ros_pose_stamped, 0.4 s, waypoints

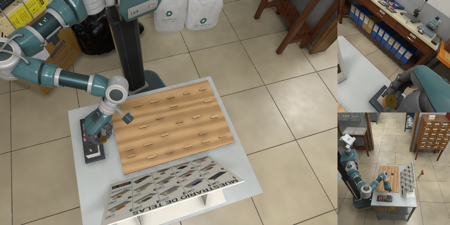R 450 -360 136, 15 -8 -98, 3 -100 9, 21, tips 15 27 124, 24 62 125, 6 62 125, -10 43 56, -22 42 51. Base. Camera 799 -317 946, -35 25 -90, 53 85 3
pose: {position: {x: 0.4498, y: -0.3598, z: 0.1360}, orientation: {x: 0.996, y: 0.017, z: 0.076, w: 0.043}}
gripper: {position: 0.0205}
thumb: {thumb_x: 0.0153, thumb_y: 0.0265, thumb_z: 0.1241}
index: {index_x: 0.0236, index_y: 0.0620, index_z: 0.1255}
middle: {middle_x: 0.0063, middle_y: 0.0621, middle_z: 0.1251}
ring: {ring_x: -0.0098, ring_y: 0.0432, ring_z: 0.0556}
little: {little_x: -0.0220, little_y: 0.0422, little_z: 0.0510}
base: {forward: 0.0000, left: 0.0000, turn_left: 0.000}

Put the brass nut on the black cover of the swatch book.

pose: {position: {x: 0.4228, y: -0.4247, z: 0.1119}, orientation: {x: 0.993, y: -0.120, z: 0.006, w: 0.012}}
gripper: {position: 0.0056}
thumb: {thumb_x: 0.0169, thumb_y: 0.0391, thumb_z: 0.1210}
index: {index_x: 0.0221, index_y: 0.0541, index_z: 0.1229}
middle: {middle_x: 0.0063, middle_y: 0.0580, middle_z: 0.1231}
ring: {ring_x: -0.0100, ring_y: 0.0426, ring_z: 0.0562}
little: {little_x: -0.0213, little_y: 0.0413, little_z: 0.0511}
base: {forward: -0.0002, left: -0.0004, turn_left: 0.000}
